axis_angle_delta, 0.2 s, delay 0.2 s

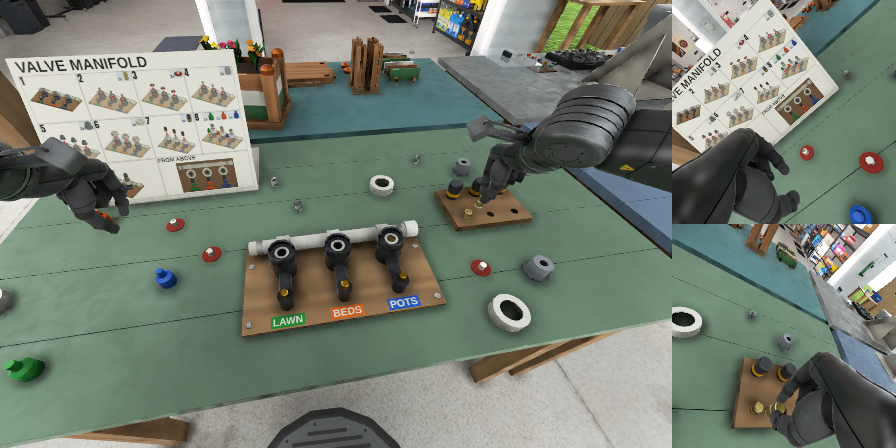R 498 -345 94, 1 0 -100, 93 -36 0, 2, tips 15 33 124, 16 57 125, 7 44 67, -10 40 59, -21 40 54. L 462 313 123, 0 0 -100, -100 0 0, 11, tips 15 -28 124, 15 -65 125, 6 -44 75, -10 -40 66, -21 -39 60. Base. Head -6 41. Camera 139 -9 440, 66 -7 -75, -10 -100 1

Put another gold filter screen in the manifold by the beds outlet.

right position: -2.5 9.8 3.1; rotation: -0.06 0.09 0.99 3.3; gripper: 0.0; thumb: 0.1 0.8 -0.3; index: 0.1 -0.9 -0.3; middle: 0.0 0.0 -0.3; ring: 0.0 0.1 -0.2; little: 0.0 0.1 -0.2
left position: 0.0 0.0 0.0; rotation: -0.97 -0.21 -0.07 0.1; gripper: 1.2; thumb: 0.0 0.1 0.0; index: 0.0 -0.1 0.0; middle: 0.0 0.0 0.0; ring: 0.0 0.0 -0.1; little: 0.0 0.0 0.0
base: 0.0 0.0 0.0
